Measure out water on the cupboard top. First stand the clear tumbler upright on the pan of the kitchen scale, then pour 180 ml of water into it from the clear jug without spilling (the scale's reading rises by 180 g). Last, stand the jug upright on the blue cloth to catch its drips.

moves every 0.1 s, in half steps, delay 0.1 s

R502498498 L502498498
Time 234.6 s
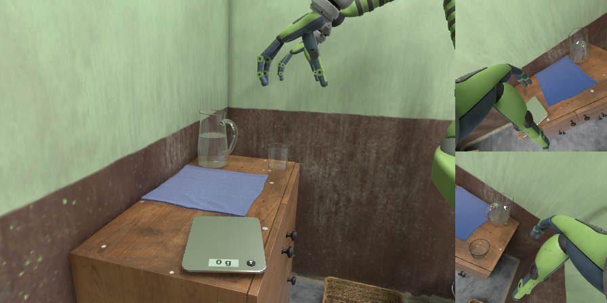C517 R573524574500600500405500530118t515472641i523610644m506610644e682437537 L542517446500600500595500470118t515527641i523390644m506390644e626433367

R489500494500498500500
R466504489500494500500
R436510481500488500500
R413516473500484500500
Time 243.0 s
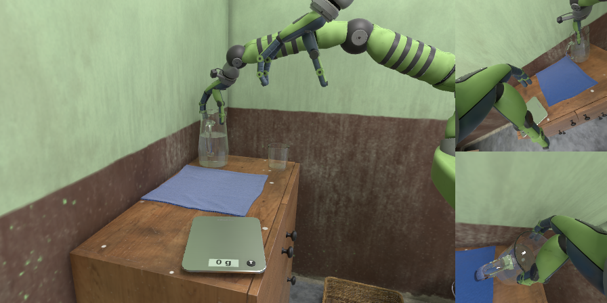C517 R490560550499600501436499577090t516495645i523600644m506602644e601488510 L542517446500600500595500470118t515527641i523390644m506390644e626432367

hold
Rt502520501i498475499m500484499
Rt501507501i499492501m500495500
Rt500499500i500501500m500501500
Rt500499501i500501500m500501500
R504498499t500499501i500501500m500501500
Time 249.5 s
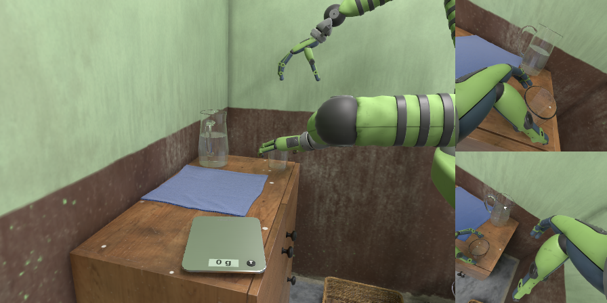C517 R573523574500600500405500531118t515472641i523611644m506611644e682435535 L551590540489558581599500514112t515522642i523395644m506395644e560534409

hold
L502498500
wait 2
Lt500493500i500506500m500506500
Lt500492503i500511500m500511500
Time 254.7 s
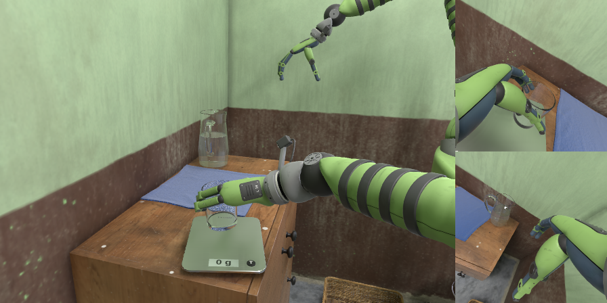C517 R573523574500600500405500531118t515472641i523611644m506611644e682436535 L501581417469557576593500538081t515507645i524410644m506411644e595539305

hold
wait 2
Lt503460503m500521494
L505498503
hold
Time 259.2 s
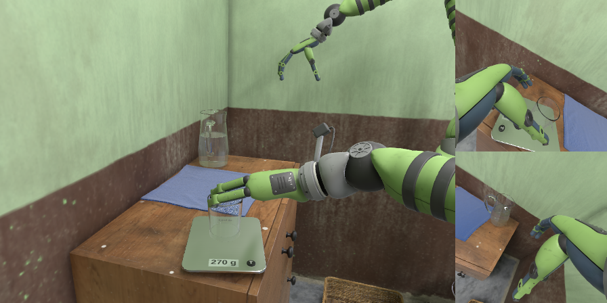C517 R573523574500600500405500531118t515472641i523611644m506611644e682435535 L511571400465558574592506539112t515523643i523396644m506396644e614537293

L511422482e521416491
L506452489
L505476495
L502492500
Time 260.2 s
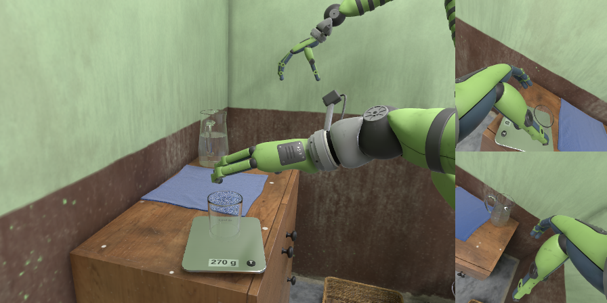C517 R573523574500600501405500531118t515472641i523611644m506611644e682436535 L513556396466558574592506538112t515523643i523396644m506396644e618521291

L511504543509512493500
L515504556511516490500
L519504568514520488500
L525504581518524487500
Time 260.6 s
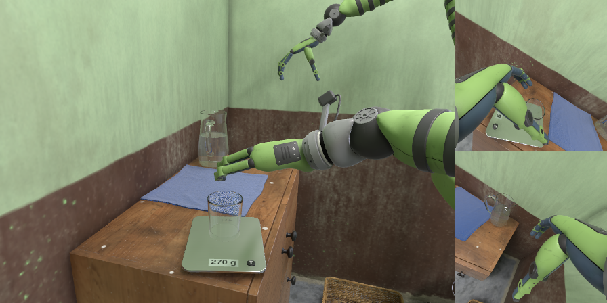C517 R573523574500600501405500531118t515472641i523611644m506611644e682436535 L515557403473556579595500532112t515523643i523396644m506396644e615521292

L528502591520526485500
L532498600524528482500
L534492606526528482500
L539486611530530481500
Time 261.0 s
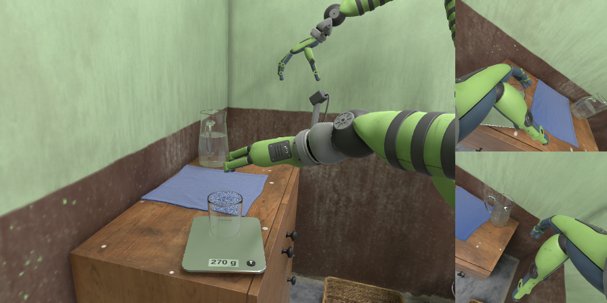C517 R573523574500600501405500531118t515472641i523611644m506611644e682436535 L521557421494546589598486514112t515523643i523396644m506396644e606521296

L542480617533530479500
L543472619535530478500
L541464619537528476500
L538456618539524476500
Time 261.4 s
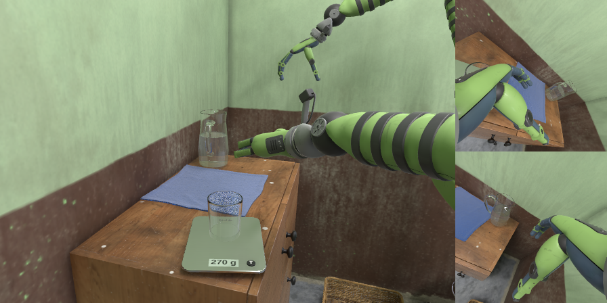C517 R573523574500600501405500531118t515472641i523611644m506611644e682436535 L530553443516526595596473491112t515523643i523396644m506396644e595521304

L534450616541522476500
L529446613543518475500
Re498498500 L519444610543512475500e431504577
L510444606542508473500e435512579
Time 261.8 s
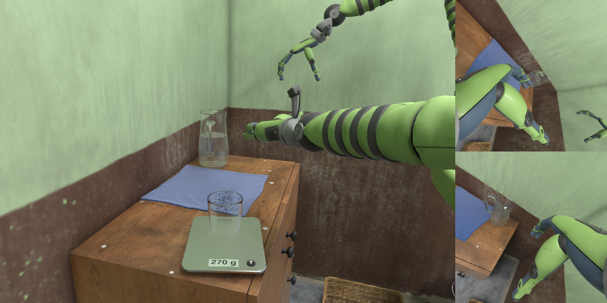C517 R573523574500600501405500531118t515472641i523611644m506611644e682436535 L536543464531498595588463471112t515523643i523396644m506396644e582517316

L499446601540502474500e437496589
L489450597538496474500e440484596
L480456594537488474500
L471464589533482475500
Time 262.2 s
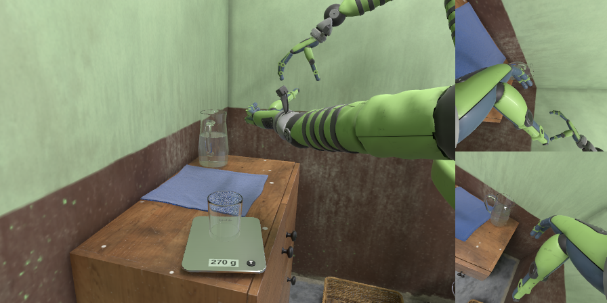C517 R573523574500600501405500531118t515472641i523611644m506611644e682436535 L535532482529469591581458460112t515523643i523396644m506396644e571518332

L463474587527478476500e456474606
L458484581523472478500e461470613
L455492576517468479500e467470614
L454502568513464480500e475470611
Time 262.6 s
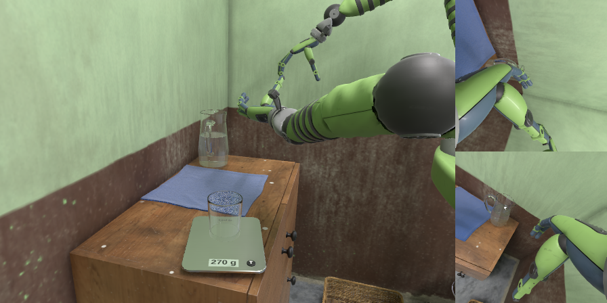C517 R573523574500600501405500531118t515472641i523611644m506611644e682435535 L529527495514452587580454462112t515523643i523396644m506396644e562514350

L455510562507460483500e481470612
L456518555504458485500e487468613
L461522547498456486500e493470610
L465526538494456489500e500468603
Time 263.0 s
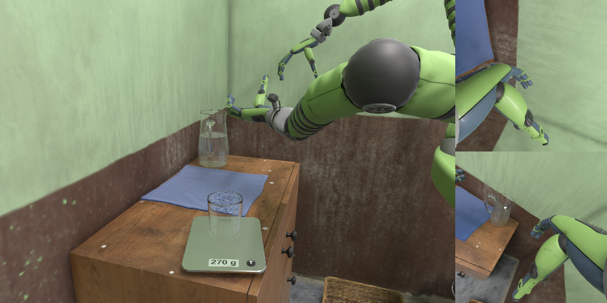C517 R573523574500600501405500531118t515472641i523611644m506611644e682435535 L518529508486447584582446480112t515523643i523396644m506396644e559509370

L472526531491456491500e505468598
L477526524489456494500e509472598
L482524517487456494500e512472593
L487524510485458496500e516474589
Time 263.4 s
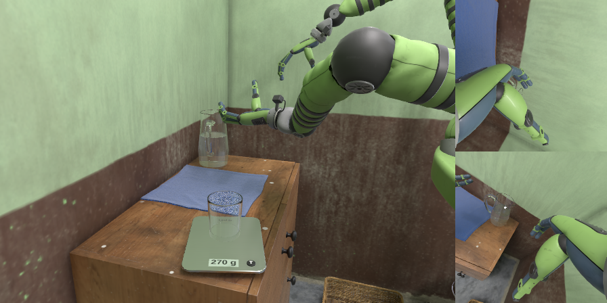C517 R573523574500600500405500531118t515472641i523611644m506611644e682436535 L511534514461453579581442505112t515523643i523396644m506396644e559504388

L493520505483460496500e519476582
L498516500482462499500e520480576
L503510495484464498500e521482570
L505508493484466500500e522480563
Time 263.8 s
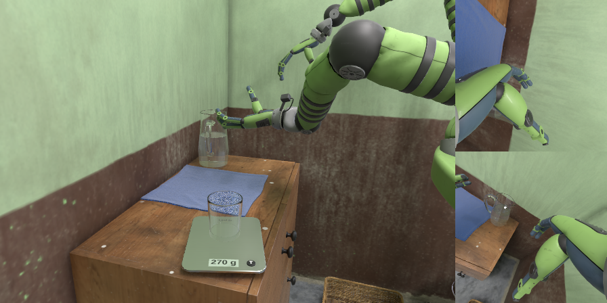C517 R573523574500600500405500531118t515472641i523611644m506611644e682435535 L508539514442462572576443530112t515523643i523396644m506396644e562499403

L509506493486470500500e523482557
L509504493486474500500e520486550
L511500492488478500500e519488542
L511498492488480500500e515490534
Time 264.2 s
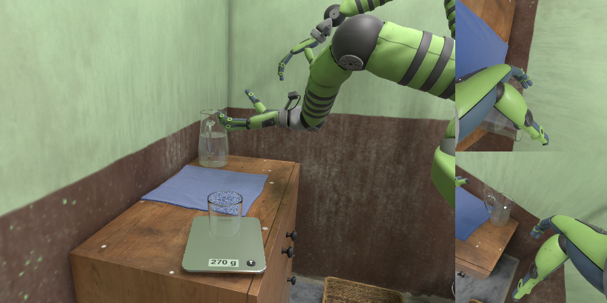C517 R573524574500600500405500531118t515472641i523611644m506611644e682435535 L509541513431467565570446547112t515523643i523396644m506396644e566496413

L509498493490484502500e515492530
L507498493494488501500e510498523
L507498493496492501500e506498513
Le503500510
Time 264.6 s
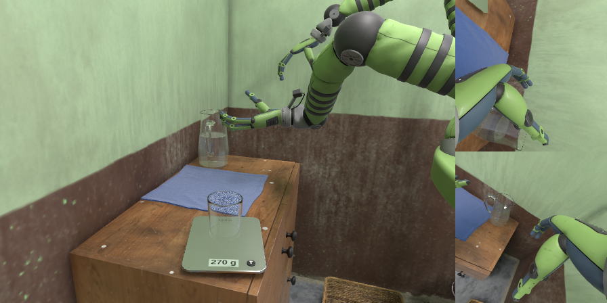C517 R573523574500600500405500531118t515472641i523611644m506611644e682435535 L510541512425471559564450558112t515523643i523396644m506396644e569494418

hold
L502498498500498500500
hold
hold
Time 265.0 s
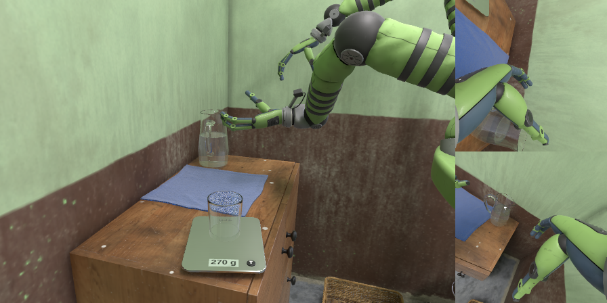C517 R573523574500600500405500531118t515472641i523611644m506611644e682435535 L510541511424471558563450559112t515523643i523396644m506396644e569494419

hold
hold
hold
L501498494
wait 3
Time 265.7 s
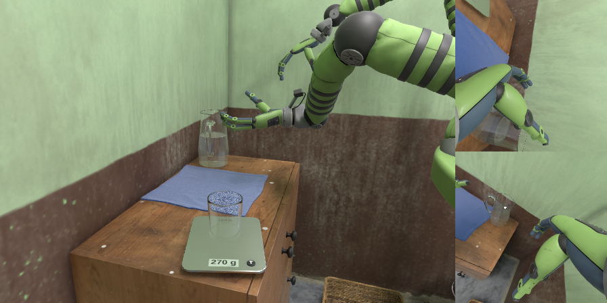C517 R573523574500600500405500531118t515472641i523611644m506611644e682435535 L510541511423472557563450560112t515523643i523396644m506396644e569494419

hold
R502504498e494508501 L502504498e500506500
R502518498e494520501 L502516498e500520500
R502536498e494536501 L502534498e500538502
R501550496e494548501 L500552498e498552502
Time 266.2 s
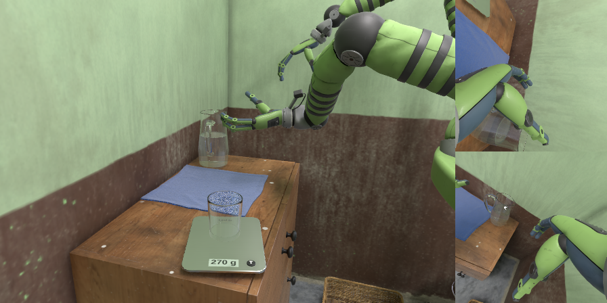C517 R573525574500600500405500531118t515472641i523611644m506611644e682436535 L510542511423472557563450560112t515523643i523396644m506396644e569495419

R501558496e492554503 L500560498e499560504
R501556496e494554503 L502556498e498556502
R502552498e494552503 L502552498e500554500
R502548498e496550501 L504548497e500552500
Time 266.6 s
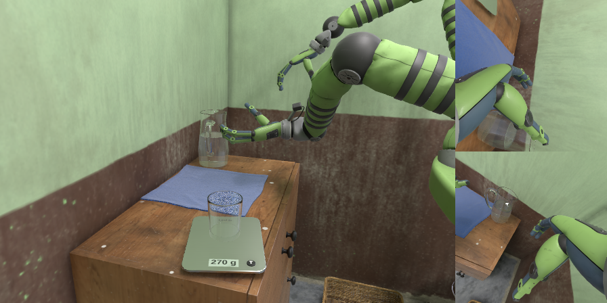C517 R573535574500600500405500531118t515472641i523611644m506611644e681445535 L510552511423472557563450560112t515523643i523396644m506396644e569504420

R502546498e496550501 L502548498e500550500
R502544498e496550501 L502544498e500548500
R502542498e498550500 L502542498e500548498
R502532498e500550500 L502534498e501542496
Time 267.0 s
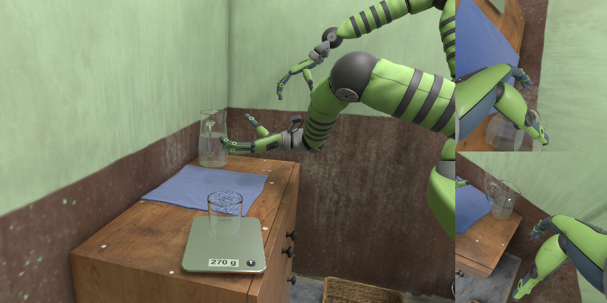C517 R573543574500600500405500531118t515472641i523611644m506611644e681454535 L510560511423472557563450560112t515523643i523396644m506396644e569513420

R502518498e500534500
hold
hold
R501498496
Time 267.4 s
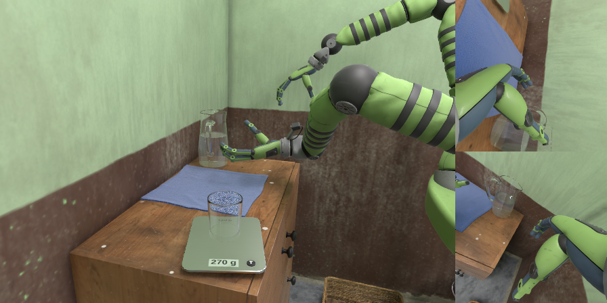C517 R573548574500600500405500531118t515472641i523611644m506611644e682461535 L510566511423472557563450560112t515523643i523396644m506396644e569519419

hold
hold
R502498498 Lt512508497i500506500m500506500
Lt516503498i500512500m500512500
Lt517499499
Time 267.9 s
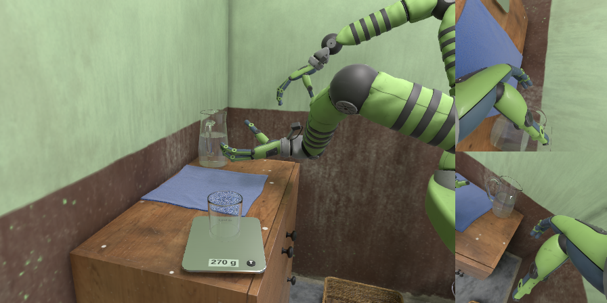C517 R573548574500600500405500531118t515472641i523611644m506611644e682460535 L510566511423472557563450560112t518524642i523397644m506397644e569519419

Lt517496499m500507500
Lt517498498
Lt516500497
Lt516500496
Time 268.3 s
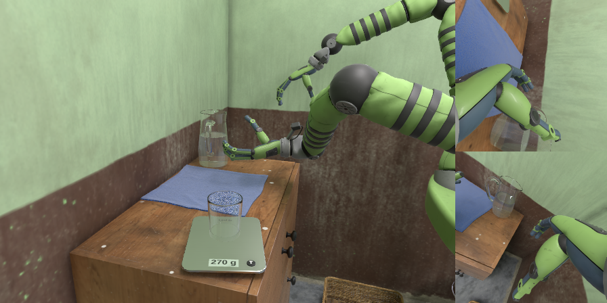C517 R573548574500600500405500531118t515472641i523611644m506611644e682460535 L510566511423472557563450560101t538524641i523407644m506408644e569519419

Lt516499496
Lt516499495
Lt516499495
Lt515498494
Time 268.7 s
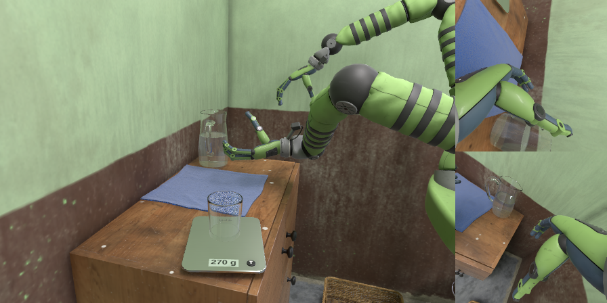C517 R573548574500600500405500531118t515472641i523611644m506611644e682460535 L510566511423472557563450560101t559524636i523408644m506408644e569519419

Lt515498493
Lt515497492
L498498500t514498492
L483498511t514497492
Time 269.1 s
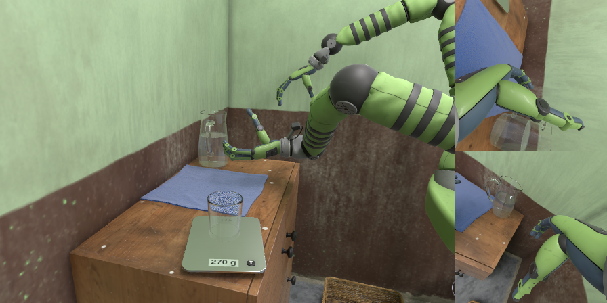C517 R573548574500600500405500531118t515472641i523611644m506611644e682460535 L510566511423472557563450560098t579521628i523408644m506408644e569519419

L467498523t514497491
L447500538500498500500t513496491
L433500551t513498489
L424500556500498500500t512498489
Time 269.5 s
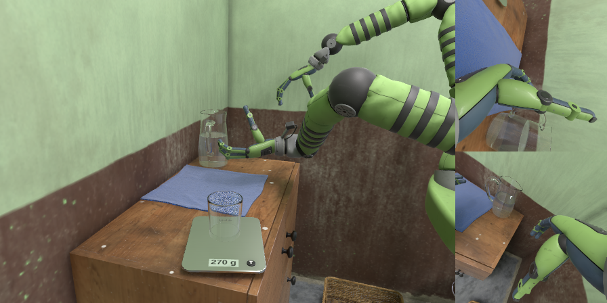C517 R573548574500600500405500531118t515472641i523611644m506611644e682460535 L505566515423471557563450560095t599518616i523408644m506408644e569521422

L422498559500498500500t512498488
L422498559t512495489
L422498557t511495489
L425498552500500500500t509495490
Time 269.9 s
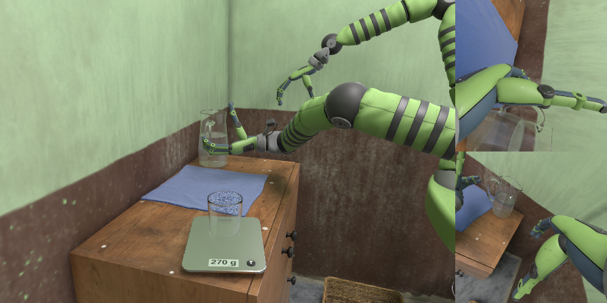C517 R573548574500600500405500531118t515472641i523611644m506611644e682460535 L491566526422471556562450561091t615514602i523408644m506408644e571530431

L432498547t505496494
L447498538t502497498
L460498528t500499500
L469498521
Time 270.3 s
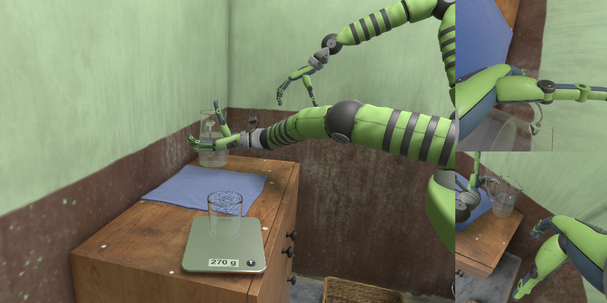C517 R573548574500600500405500531118t515472641i523611644m506611644e682460535 L478566535422471556562450561086t623509592i523408644m506408644e576541441

L474498514
L485498508t500501500
hold
hold
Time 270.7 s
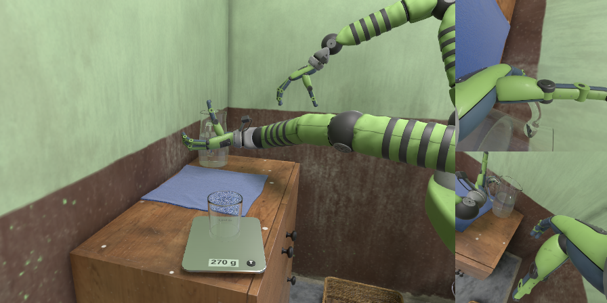C517 R573548574500600500405500531118t515472641i523611644m506611644e682460535 L473566538422471556562450561086t623509592i523408644m506408644e579548447

Lt500499500
hold
Lt500499500i500508500m500509500
Lt500501500i502516501m500513501
Li506511503m501512503
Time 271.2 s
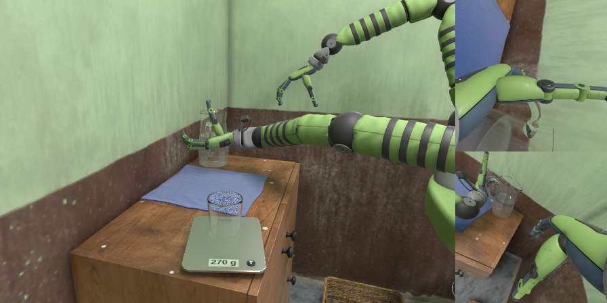C517 R573548574500600500405500531118t515472641i523611644m506611644e682460535 L473566538422471556562450561081t623509592i523412644m506413644e580548447

Li502520497m500519495
Lt500499500i498519496m499519494
Li495519495m498518493
Li496518494m499517492
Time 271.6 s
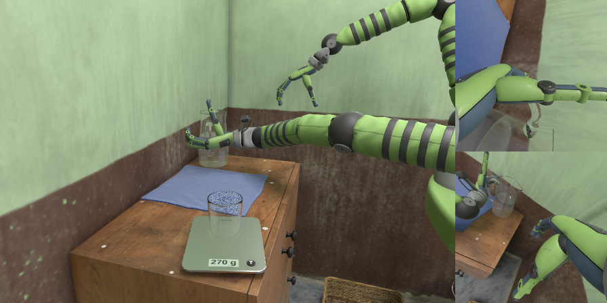C517 R573548574500600500405500531118t515472641i523611644m506611644e682460535 L473566538422471556562450561059t623509592i524436642m506435640e580548447

Lt500500499i497517493m500516491
Li498517491m500515490
Lt500501499i498516490m500514489
Lt500502500i498515490m500513489
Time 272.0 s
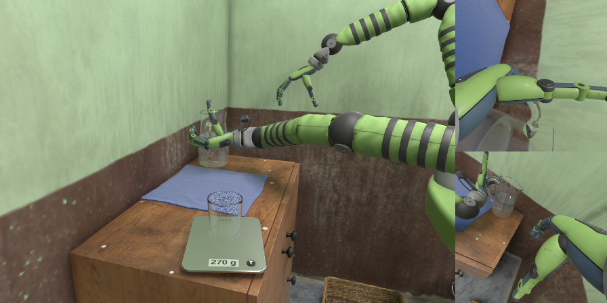C517 R573548574500600500405500531118t515472641i523611644m506611644e682460535 L473566538422471556562450561038t623509592i521457633m505455629e580548447

Li498514489m500512488
Li498513488m500511487
Lt500499500i498512487m500510487
Lt500498501i499504493m500508489
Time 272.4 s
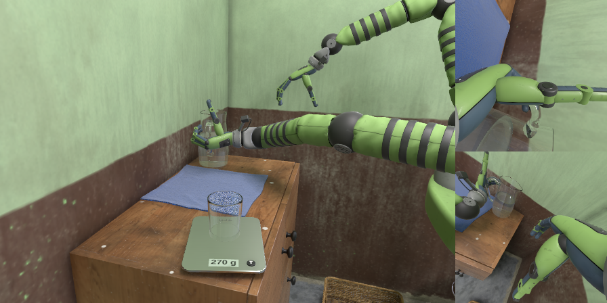C517 R573548574500600500405500531118t515472641i523611644m506611644e682460535 L473566538422471556562450561023t623510592i518475618m505470613e580548447

Li499506490m500508486
Lt500498501i500505490m500507486
Li500506489m500506486
Li500502492m501505486
